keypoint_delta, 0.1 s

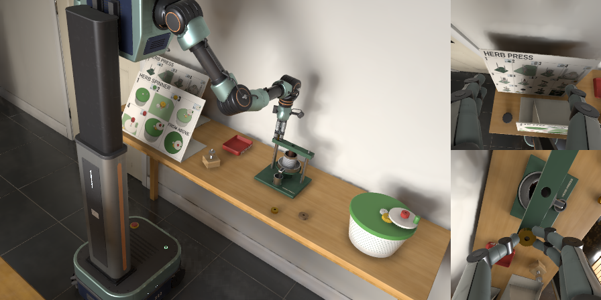R 321 889 1485, -1 100 0, -20 0 -98, 19, tips 0 -18 144, 12 18 146, -12 17 146. L -270 700 1924, 28 87 41, 82 0 -57, 126, tips 0 75 145, 12 -74 147, -12 -74 147. Base. Camera 1862, 6 55 83, 100 -10 0

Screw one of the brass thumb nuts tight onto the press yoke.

R501499499506500484498500517t500533481i500473487m500475488 L500500500 B500500500
